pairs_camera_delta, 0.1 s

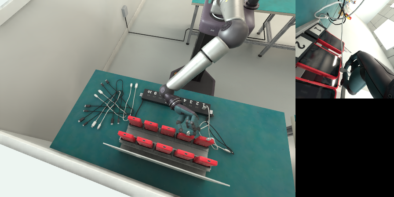R 172 158 572, -17 88 -45, 96 5 -27, 0, tips 15 36 105, 19 56 108, 7 45 63, -10 43 56, -22 42 51. Base. Camera 754, -6 -45 -89

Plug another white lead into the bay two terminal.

position x=+0 y=-1 z=+2 rotation rx=+0.4 ry=+2.8 rz=+5.6 grip=+1 thumb thumb_x=+4 thumb_y=+18 thumb_z=-10 index index_x=+4 index_y=-17 index_z=-12 middle middle_x=+0 middle_y=+0 middle_z=+0 ring ring_x=+0 ring_y=+0 ring_z=+0 little little_x=+0 little_y=+0 little_z=+0 | base forward=+0 left=+0 turn_left=+0.0
